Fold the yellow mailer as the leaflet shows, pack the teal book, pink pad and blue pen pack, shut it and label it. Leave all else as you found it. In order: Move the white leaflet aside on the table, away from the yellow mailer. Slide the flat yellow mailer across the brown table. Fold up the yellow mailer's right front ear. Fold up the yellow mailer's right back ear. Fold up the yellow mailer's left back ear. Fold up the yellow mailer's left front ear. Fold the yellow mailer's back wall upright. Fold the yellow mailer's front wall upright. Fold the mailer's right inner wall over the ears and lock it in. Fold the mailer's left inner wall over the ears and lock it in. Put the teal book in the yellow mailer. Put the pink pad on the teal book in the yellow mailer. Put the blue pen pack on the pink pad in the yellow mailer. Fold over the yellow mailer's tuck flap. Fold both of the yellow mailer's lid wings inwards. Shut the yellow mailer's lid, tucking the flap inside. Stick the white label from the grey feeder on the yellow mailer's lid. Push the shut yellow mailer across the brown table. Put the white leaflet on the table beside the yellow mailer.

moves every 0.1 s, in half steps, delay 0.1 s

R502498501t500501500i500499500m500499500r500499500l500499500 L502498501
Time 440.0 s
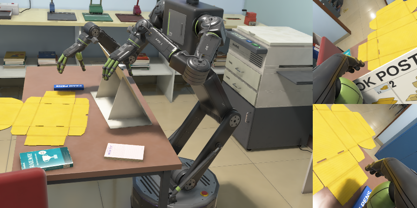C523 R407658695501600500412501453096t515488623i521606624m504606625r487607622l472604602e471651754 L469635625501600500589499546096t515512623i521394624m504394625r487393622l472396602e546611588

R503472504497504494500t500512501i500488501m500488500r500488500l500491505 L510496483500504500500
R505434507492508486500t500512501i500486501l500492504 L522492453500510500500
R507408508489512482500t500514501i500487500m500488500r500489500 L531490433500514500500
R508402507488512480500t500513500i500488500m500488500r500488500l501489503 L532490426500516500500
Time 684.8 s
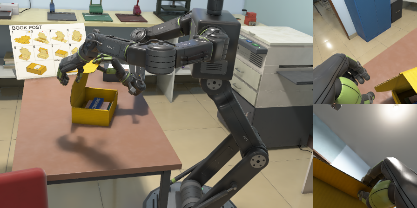C523 R441633649400496491504400500000t515539623i521553624m504553624r488553621l472556609e489619718 L426633598500594535600500498024t515473624i521434626m504433626r488433622l473430609e509584529

R496526504r500499500e514528498
R494522504500502502500m500498499e514526498
R494518504t500501500e512522498
R496516504t500500501i501499500m499500501r501497499l500496501e510518500
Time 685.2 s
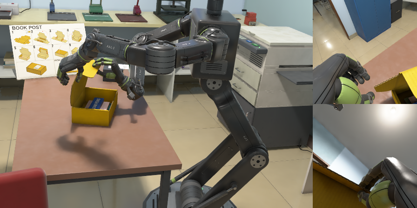C523 R441638649401492492508400500002t515538623i520555625m505556625r487555623l472557609e492625717 L426633598500594535600500498024t515473624i521434626m504433626r488433622l473430609e509584529

Rt501507498i501496498m500499499e510516504
R498504504502500496500t502511497i500494498m500497499r501496498
R500498504500500490500t501506498i500496499m500498499e510508514
R502490504499500482500t500502500i500498500m500499500r500498499e511506524
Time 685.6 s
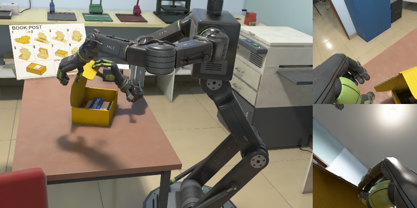C523 R441639649401493492507400500001t515539623i521555625m504557625r487556623l472554610e493627718 L426633598500594535600500498024t515473624i521434626m504433626r488433622l473430609e509584529

R506480504499502474500t500499500i500500499m500499500r500500501l500501500e513502534
R508472504501502468500t500497500i500502500m500502500r500502500l500503500e511496536
R506468504501500468500t500496500i500503500m500503500r500503500l500504500
R504470504499500470500t500498500i500501500m500501500r500501499l500502500
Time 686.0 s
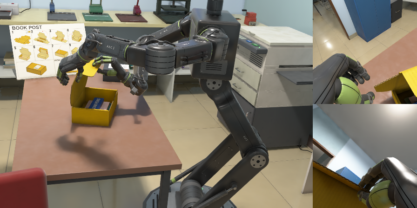C523 R442635649401509492491400500004t515538623i521557625m504557625r487557623l473555610e496627725 L426633598500594535600500498024t515473624i521434626m504433626r488433622l473430609e509584529

R504470502499500474500t500497500i500501500m500502500r500502500l500503500
R506470500499500476500t500494501i500507500m500507500r500508499l500511500
R512466502499500476500t500493501i500509500l500509500
R524460501499500476500t500493501i500510499m500506500r500508499l501507500e490476508
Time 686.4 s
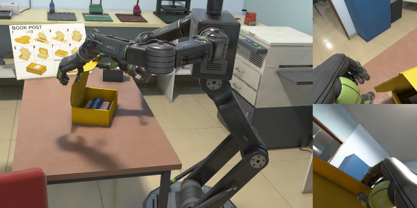C523 R442630649405529492471404501013t515534623i521561626m504562625r487561623l473561610e495624729 L426633598500594535600500498024t515473624i521434626m504433626r488433622l473430609e509584529

R536454501499500474500t500495500i500504500m500503500l500505500
R532460501501500478500i500501500r501502500
R518480503t500498500i500499500
R506494502i500499500
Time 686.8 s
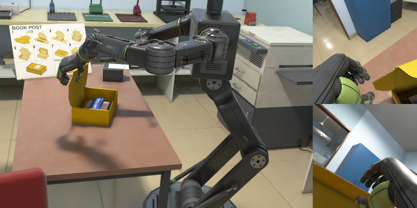C523 R448623649412546492454411501027t515527624i521569625m504568625r487569622l473570610e494620730 L426633598500594535600500498024t515473624i521434626m504433626r488433622l473430609e509584529

hold
hold
hold
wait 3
R499494522494498484500 L486498506500506500500
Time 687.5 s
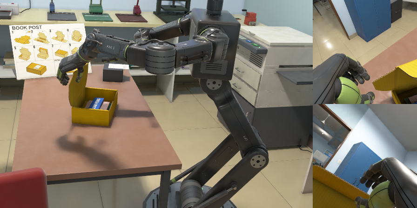C523 R449622649412547492453412501027t515526624i521568625m504568625r488569622l473570610e494620730 L426633598500594535600500498024t515473624i521434626m504433626r488433622l473430609e509584529

R499488542491498470500t500501500r500499500 L474500509500510500500
R498486552491496464500i500499500e516466557 L480498509
R498486552491496464500e518462559
R499486550489496464500e522462559
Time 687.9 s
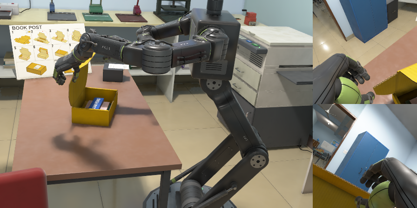C523 R449621656422561488438422504027t515526624i521568625m504568625r488568622l473570610e496616738 L422634599502594535600500494024t515473624i521434626m504433626r488433622l473430609e506584532

R499486550491498464500m500499500r500499500l500499500
R499488550491498462500 L502498500
R497488550491496462500
R497490550491496462500
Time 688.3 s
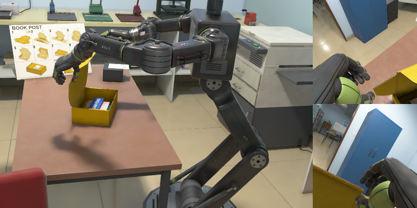C523 R448619666441579482419442507026t515527624i521567625m504567625r488568622l473570610e501608750 L422633599502594535600500494024t515473624i521434626m504433626r488433622l473430609e506585532

R493494550491496464500
R483504549491498464500i500499500
R469514549491498464500e525474527
R451528549491496464500e519484521
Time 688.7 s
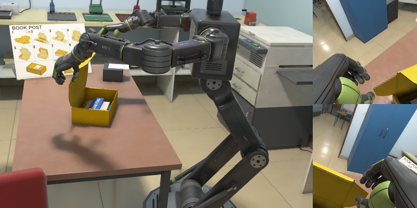C523 R447619676465590475406466508025t515527624i521567625m504567625r488567622l473569610e509601759 L422633599502594535600500494024t515473624i521434626m504433626r488433622l473430609e506585532

R435542548491496468500e506498504
R425554548491498468500e492508492
R425556546493498470500e480506483
R453536529495498482500
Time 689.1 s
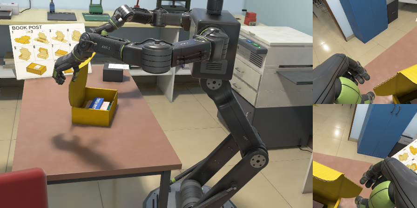C523 R434628686490594468401492507025t515527624i521566625m504567625r488567622l473569610e510599761 L422633599502594535600500494024t515473624i521434626m504433626r488433622l473430609e506584532

R484510510
hold
hold
R504500500
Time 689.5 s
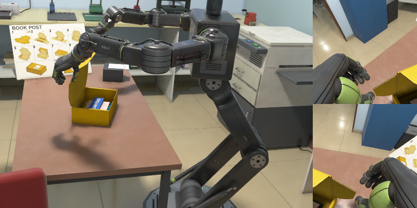C523 R428633690498594465400500506025t515527624i521566625m504567625r488567622l473569610e508600759 L422633599502594535600500494024t515473624i521434626m504433626r488433622l473430609e506585532

hold
hold
L502500502
hold
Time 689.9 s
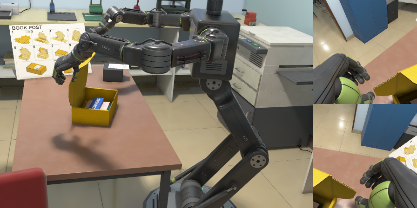C523 R428633690498594465400500506025t515527624i521566625m504567625r488567622l473569610e508600759 L422633599502594535600500494024t515473624i521434626m504433626r488433622l473430609e506585532

hold
hold
R498514486t500502500i500499500m500499500r500497500l500497500 L502514512t500498500i500502500m500502500r500502500l500503500
R497532474t501507498i500497499m500498499r500495500l500495500 L501530524t501493499i500504499m500503499r500505500l500505500
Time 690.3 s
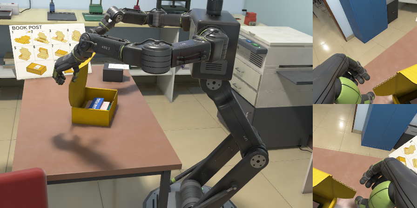C523 R428634689498594466400500506025t515527624i521566625m504567625r488567622l473569610e508600759 L422635600502594535600501494024t515473624i521434626m504434626r488433622l473431609e505585532

R497540468t500505500i500496500m500495500 L503540530t500499500i500501500m500501500
R497536472t500502500i500499500m500499500 L503538528t500496499i500503499m500502499
R501520482t500500501i500498501m500497500 L503522518t499499500i500502500m500503500
R502506492t500501500i500499500m500499500 L504506506t500498500i500501500m500501500
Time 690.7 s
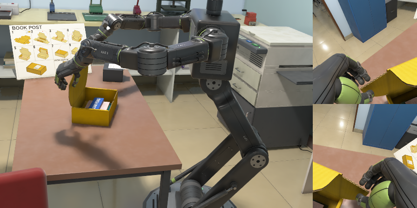C523 R427641683498594465400500506017t515531624i521563625m504564625r488562622l473565610e506604756 L422642606502594534600500494017t515469624i521437625m504436625r488438622l473435609e503588535

Rt500501500 Lt500495499i500502500m500501500
Rt500503499i500498499m500499499r500498500l500498500 Lt500501500i500499500r500502500l500502500
Rt500502500i500498500m500498500 Lt500497499i500502499m500502499
Rt500502500i500499500m500499500 Lt500502501i500499500m500501500
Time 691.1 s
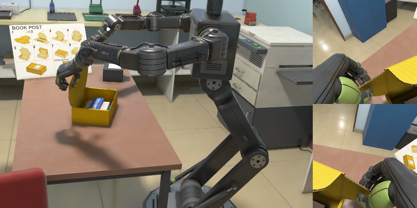C523 R427642683498594465400500506013t515533624i521561625m504562625r488561622l473563610e505604755 L423642606502594535600500494013t515466623i521438625m504437625r488439622l473436609e503588535

Rt500506499i500498500m500499500 Lt500497500i500502500
Rt500498500i500501500m500501500 Lt501493499i500504500m500501500
Rt500501500i500499500m500499500 Lt501491497i500505499m500502499
Rt500497501i500501500m500501500 Lt500502500i500499500m500501500
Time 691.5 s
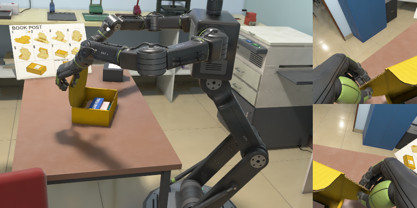C523 R427642683498594465400500506011t515535623i521561625m504561625r488560622l473563610e505604755 L422642606502594535600500494007t516462623i521441625m504439625r488440622l473437609e503588535

Rt500503500i500499500m500499500 Lt500501500i500499500m500501500
Rt500501500i500498500m500497500r500498500l500498500 Lt500497500i500502500m500502500r500502500l499502500
Rt500502499i500499500m500499500 Lt500493498i500504499
Rt500499500i500498500m500498500 Lt499503502i500500501m500502501
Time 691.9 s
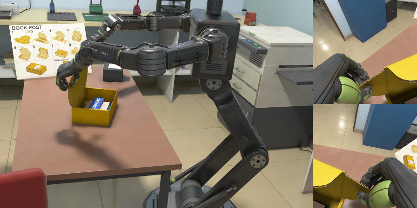C523 R427642683498594465400500506008t515536624i521559625m504559625r488559622l473562610e505604755 L422642606502594535600500494003t516460622i521442624m504441624r488441622l472438609e503588535

Rt500502500i500499500m499500500 Lt499504501m500499500r500504500l500504500
Rt500506498i500497499m500499499 Lt500499500i500501500m500500499
Rt500498500i500501500m500501500 Lt500503501i500501500m500501500r500499500l500499500
Rt500501500i500499500m500499500r500498500l500498500 Lt500501501i500502500m500503501r500499500l500499500
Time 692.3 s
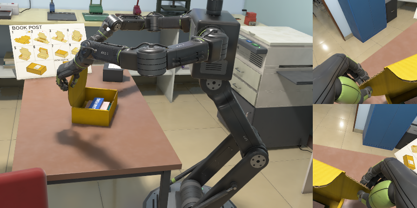C523 R427642683498594465400500506003t515539623i521557625m504559624r488559622l473561610e505604755 L422642606502594535600500494004t515461623i521442625m504441624r488444622l472442609e503588535

Rt500498502i500499501m500498501 Lt500500501m500499501
Rt500500501i499500500m500501500 Lt501493498i500505499m500501499l500501500
Ri500499500m500498500 Lt501489497i500506498m500502499
Rt500503499i500498500r499495500l499495500 Lt500499500i500499500m500504500r500505500l500506500
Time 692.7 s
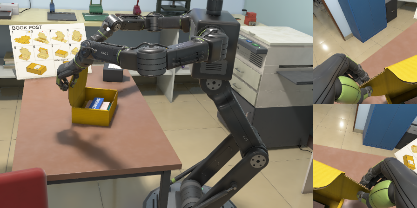C523 R427642683498594465400500506005t515537624i521557625m504558625r488557622l473559610e505604755 L422642606502594535600500494001t516460623i521445625m504443625r488443622l472441609e503588535

Rt500504500i500497500m500496500l499494500 Lt499504501
Ri500496500m500495500r500495500 Lt500501500i500501500m500499500
Rt500498500i500495500m500495500 Lt501494498i500504499
Rt500502499i500499500m500500499 Lt501489497i500506498m500501499r500501500
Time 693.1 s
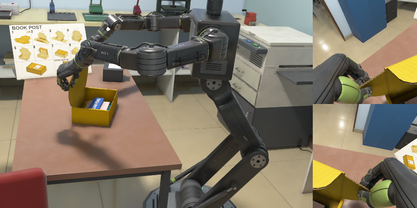C523 R427642683498594465400500506001t515539625i521555626m504555626r487551622l472553610e505604755 L422642606502594535600500494002t515461624i521444625m504444625r488448622l472446609e503588535

R502498500t501508497i500498498 Lt501490497
Rt501514496i500497498m500500499 Li499506498
Rt501511496 Li499507498r500501500
Ri499494498m500497499l500499500
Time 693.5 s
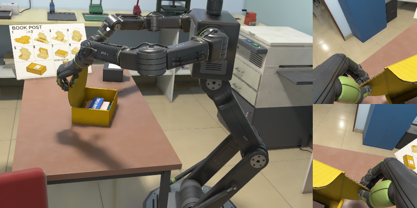C523 R427642683498594465400500506000t515541624i521555625m504556625r488551622l472553610e505604755 L422642606502594535600500494000t516458623i521445625m504444625r488448622l472447609e503588535

Rt501508497m501496498r500499500
Ll500501500
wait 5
L504496500
hold
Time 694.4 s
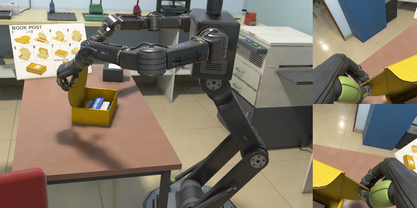C523 R427642683498594465400500506000t515541624i520555625m504555625r488550622l472552610e505604755 L422642606502594535600500494000t515459623i521445625m504444625r488449622l472448609e503588535

L502498500498500500500
hold
R504498500502502500500 L504498500500498500500
R512498498502514500500 L514498502500484500500
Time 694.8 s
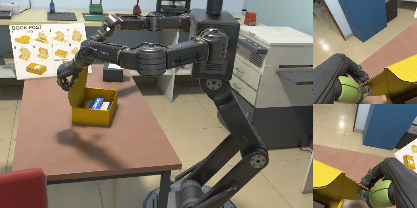C523 R427642683498594466400500506000t516541624i520554625m504555625r488550622l472552610e505604755 L423642606502594534600500494000t515459623i521445625m504444625r488449622l472448609e503588535

R522498495500530500500 L522500503500470500500e500490500
R526498493500536500500 L528500505500464500500e498492500
R526498491500538500500 L528500507500464500500
R524500489498538502500 L528500509502462500500m500504498
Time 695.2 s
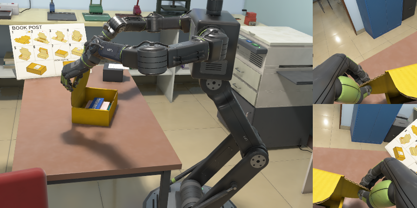C523 R431642682490594468405500531000t514541623i520554625m504557625r488550622l472552610e504606754 L427643606493594533598500518000t514459623i521446625m504443625r488449622l472448609e503587534

R524500485498536502500 L526500511502462500500
R525500481496536502500 L528500515504464500500
R525500477494536502500e477510467 L527502521506464502500
R525500475494536504500 L527502525506464502500
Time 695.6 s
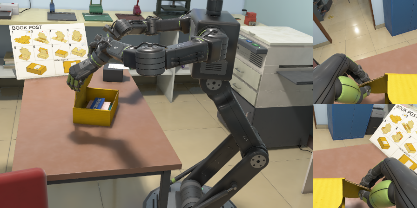C523 R435642681481593470415499553000t513541623i520554625m504557625r488550622l472552610e502608751 L431643607485594532591501542000t513458623i521446625m503442625r488449622l472448609e502588536

R523500473494534506500 L525502527508466504500
R521502471492532506500t504507498i500492497m500494498 L523504527510468506500
R517504470490528508500i500491497r499503501 L521504529512472508500
R515506470488522512500m500496499 L519506529514478510500
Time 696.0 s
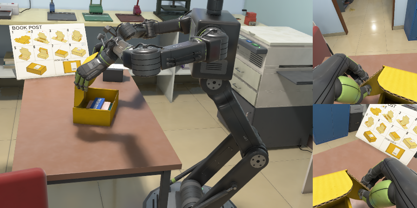C523 R439642676468590472433499574000t516541624i521557626m504554624r488549621l472552610e497613742 L435643611471590532575501566000t515458623i521443626m504445624r488451621l472448609e497592541

R513506472486518516500i500492497m500499500r500501500 L517508529516482512500
R513508474487516518500 L515508526516484514500t500494498m500500501
R513510474487512518500 L515510526516488514500e492518516
R513512478490508516500t499507498 L517514521512492514500e496520510
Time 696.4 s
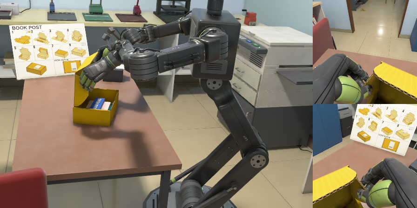C523 R441643672454584470443499582000t518541624i521558626m504553624r487550621l472552610e497617739 L437643615458584536566501575000t517459624i521442626m504446624r488449622l472448609e496596544

R517514482494506516500e502516490 L520516515508494514500e498524508
R520518487498502514500t497508497 L522520513506498512500t496493497m501501499
R522520491500498514500 L524522509504502512500
R522522493500498512500 L524524507502504512500
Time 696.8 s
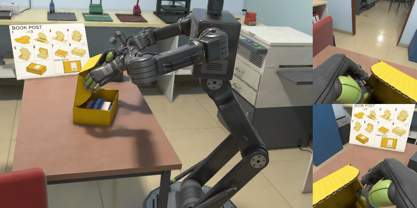C523 R444645670443576469447495585000t519541624i521559626m504553624r488550621l472552610e498620737 L441645617448576538562504578001t518460624i521441626m504446624r488449622l472448609e496599545

R522522493500496512500t496508497 L524526505500504512500e510534498
R520524493502496512500 L522526505500504512500e514540496
R518526495502494512500 L520528505500504510500e514538496
R516526494502494510500 L518528505500506510500e516536494
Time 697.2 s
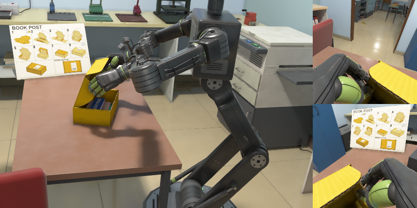C523 R448648670436570469448490585001t518540624i521559626m504553624r488550621l472552610e500624738 L445649616440570538562511578001t518460624i521442626m505446624r488449622l472448609e498606544

R516528496502494508500e520524507 L518530503500506510500t495492497e518536493
R516528496502492508500e524528507 L516530502500506510500e520534493
R516528496502492510500t496508497e526528507 L516530502500508510500e520532493
R514528496502492510500e526526507 L516530502500508510500e522532493
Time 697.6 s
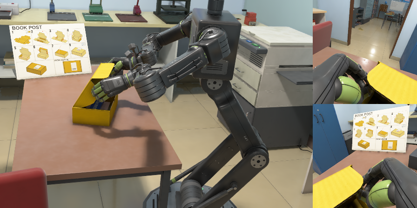C523 R452653670431565468447484583001t518539624i521559626m504553624r488550621l472552610e504628739 L448653616435565540563516576001t517461624i521442626m505446624r488449622l472448609e502613542

R514526494502494508500e524522505 L516528502500506508500e520528495
R510518494502494504500e514514502 L510520504500506504500e512518498
hold
R500504494 L502506506
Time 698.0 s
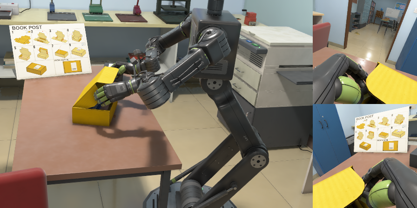C523 R454656671428561467446480582002t517539624i521558626m504553624r488550621l472552610e509633740 L451657615432560542563520575002t516462624i521442626m505446624r488449622l472448609e506618541

hold
Rt498507498i500492498
Rt499503499i500497499
Rt500499500i500501500m500501500r500501500l500501500
Rt500497500i500503500m500504500r500504500l500504500
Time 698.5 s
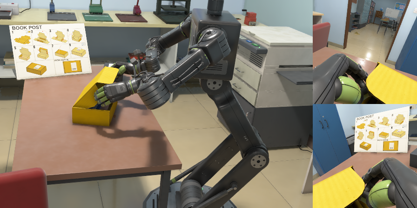C523 R454656670428561467446480582003t517538625i521559626m504553624r488550621l472552610e509633740 L451657615432560542563520575002t516462624i521442626m505446624r488449622l472448609e506618541

Rt500497500i500503500m500504500l500504500
R500502498500498500500i500502500r500503500
hold
hold
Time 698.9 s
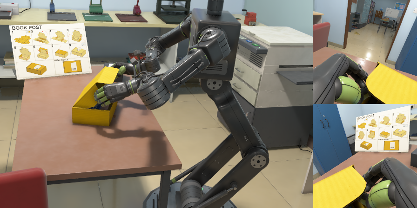C523 R454656670428561466445481581010t517535625i521563626m504557624r488554621l472556610e509633740 L451657615432560542563520575002t516462624i521442626m505446624r488449622l472448609e506618541

Rt499497499i500503499m500504500r500506500l500506500
R500498498502500498500t499497500m500505501r500508500l500508500
R504496498502500494500t499496500m500505501r500508500l500509500e506510494
R516486498504502484500e508516488
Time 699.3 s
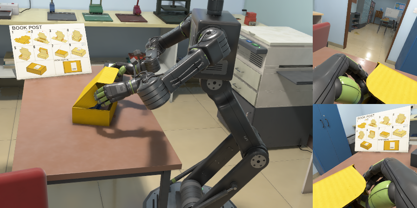C523 R454656670429562467445480581016t516532624i521566625m504561625r488561621l472562610e509633740 L451657615432560542563520575002t516462624i521442626m505446624r488449622l472448609e506618541

R528476503507504476500t499497500i500501500m500503500r500504500l500504500e504516486
R532470517509498474500e502498504 L502504506498502498500
R527466535511490476500t499496500i500501500m500504500r500503500l500503500
R516462555511480482500
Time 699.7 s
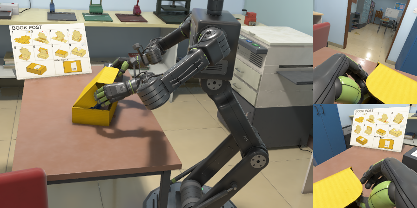C523 R460652672440575470442486580021t515529624i521567625m504564625r488566621l472568610e510635739 L451657615432560542563520575002t516462624i521443626m505446624r488449622l472448609e506618541

R506460560510472486500t500496500i500502500m500504500r500504500l500504500
R499454538510468486500t500497500
R492450508514468486500t500496500i500504500m500505500r500505500l500504500
R488450488516470484500e472448509
